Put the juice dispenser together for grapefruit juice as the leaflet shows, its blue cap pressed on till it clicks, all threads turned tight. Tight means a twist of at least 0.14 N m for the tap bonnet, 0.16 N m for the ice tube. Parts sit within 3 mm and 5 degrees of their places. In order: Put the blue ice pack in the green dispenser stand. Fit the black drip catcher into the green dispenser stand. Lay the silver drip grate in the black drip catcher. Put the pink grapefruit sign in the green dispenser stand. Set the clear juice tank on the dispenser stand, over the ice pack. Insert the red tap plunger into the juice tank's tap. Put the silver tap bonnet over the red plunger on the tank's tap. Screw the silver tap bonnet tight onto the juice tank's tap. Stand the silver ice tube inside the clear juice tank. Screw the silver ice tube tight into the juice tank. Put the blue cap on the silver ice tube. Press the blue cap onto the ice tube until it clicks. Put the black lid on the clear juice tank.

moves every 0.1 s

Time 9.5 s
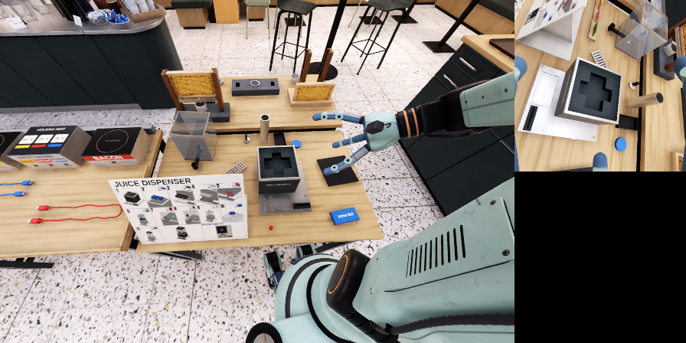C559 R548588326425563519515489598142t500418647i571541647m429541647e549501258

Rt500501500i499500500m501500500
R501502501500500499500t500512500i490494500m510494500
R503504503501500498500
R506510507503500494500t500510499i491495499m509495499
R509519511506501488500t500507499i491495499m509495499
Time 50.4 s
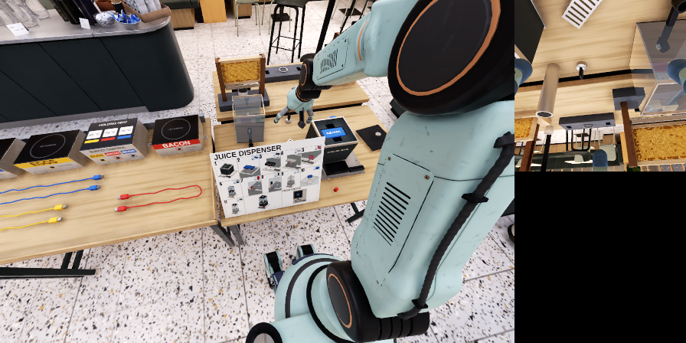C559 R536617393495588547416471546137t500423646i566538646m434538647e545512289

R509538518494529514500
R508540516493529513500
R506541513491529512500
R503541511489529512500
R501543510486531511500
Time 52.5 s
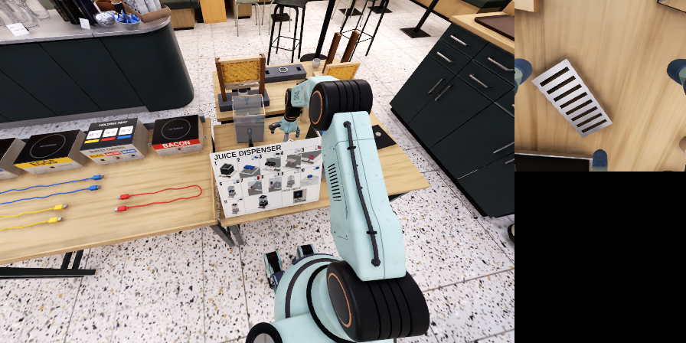C559 R536671403497600502517498599137t500423646i566538646m434538647e543560330

R499518500
R499513500
R499507500
hold
R500501500
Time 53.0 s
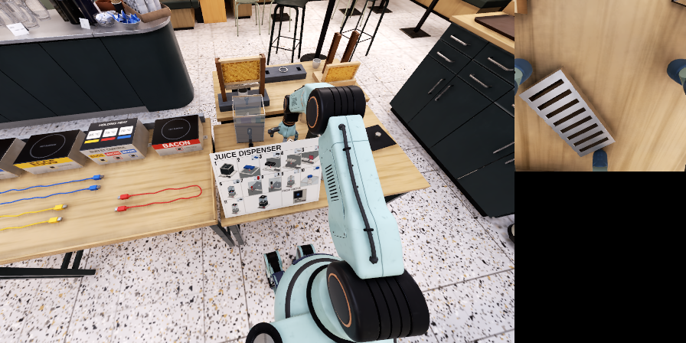C559 R536677403497600503516498599137t500423646i566538646m434538647e543563331

Rt500507500i494497500m504498499
Rt500513500i489494500m510495499
Rt500512500i489494500m510495500
Rt500508500i495497500m510494500
Rt500498500i495497500m500499500
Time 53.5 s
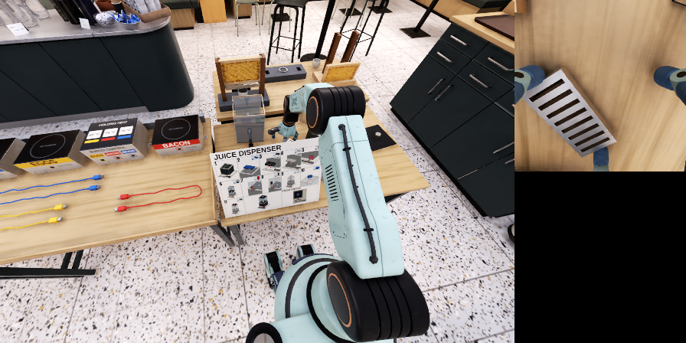C559 R536677403496600503516498599114t500434646i555532646m444534646e543563331

Rt500496501i495497501m504496501
Rt500502502i491494501m509493502
Rt500508502i488493501m515491501
R500499500m512492500
R500497500t500515500i489494499m514489499
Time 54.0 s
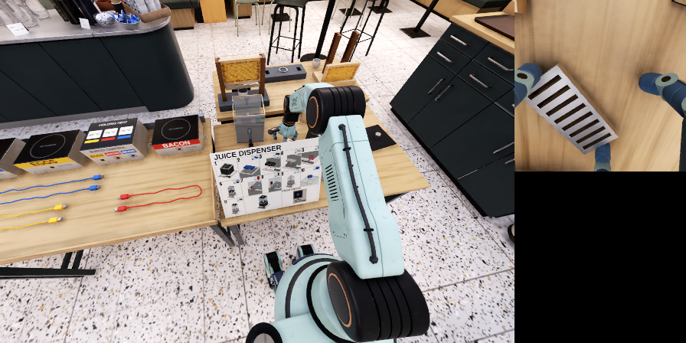C559 R536677403496600502516498599102t500432648i542524647m450533647e543563331

R500494500t500517500i491495498m512487499
R500489500t500514500i494497499m510486500
R500484500t500510500i501501500m507485500
R500484500t500507500i505503500m505486500
R500488500t500506500i507504500m504489500
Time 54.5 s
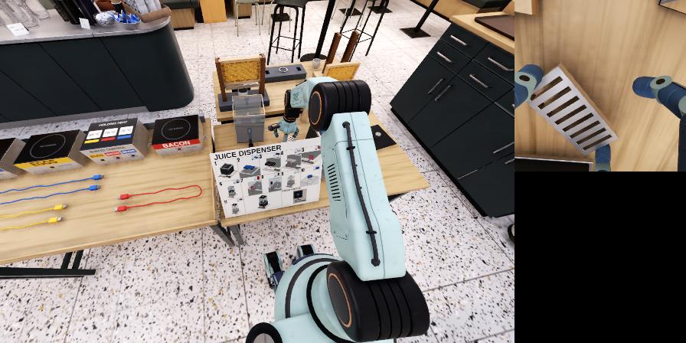C559 R536670403496600503516498599100t500433646i538522646m448533647e543559330

Rt500506500i507504500m504491500
R500498500t500505501m504493501
Ri504502500m504493500
Rt500505501m504494500
R500499500499499500500i503501500
R502495498t500504500
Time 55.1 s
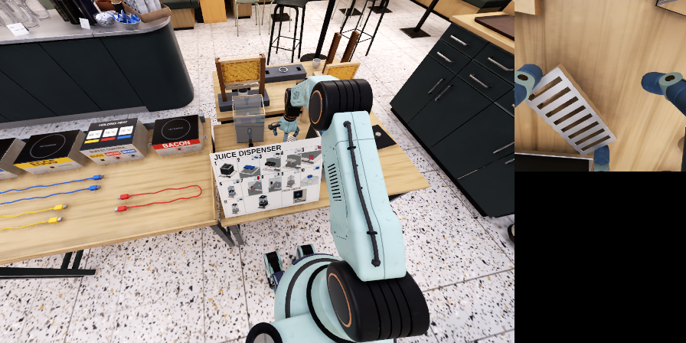C559 R536669403496600502516498599106t500432646i545526646m447533646e543559329

R503490496500498500500i502501500
R505481493501493500500m504495501
R507471490501488499500t500504501
R510460485501481499500
R513453482502474499500t500505501i499500500m505494500
